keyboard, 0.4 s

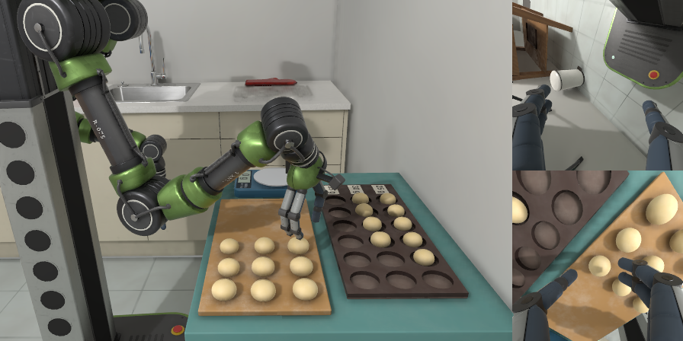R 93 418 741, 1 100 0, -65 1 -76, 58, tips 0 -38 145, 12 37 146, -12 37 146. L -308 638 1163, 20 76 -62, -24 65 72, 126, tips 0 75 145, 12 -74 147, -12 -74 147. Base. Camera 1351, -1 38 93, 100 2 0

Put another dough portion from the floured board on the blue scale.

R> a61 f8 w8 q1
